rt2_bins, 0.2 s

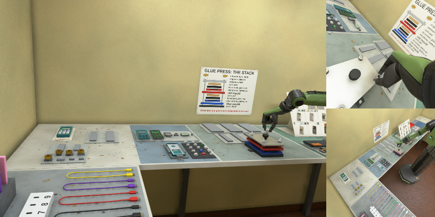R 346 -340 103, 2 -1 -100, 85 -53 2, 5, tips 15 32 125, 16 59 125, 7 45 64, -10 42 58. Base. Camera 517 1059 478, 29 -93 -23, -95 -31 7

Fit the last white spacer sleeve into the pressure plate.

0 128 128 119 128 128 134 255 128 128 128 128 128 128 128 128 128 128 128 128 128 128 128
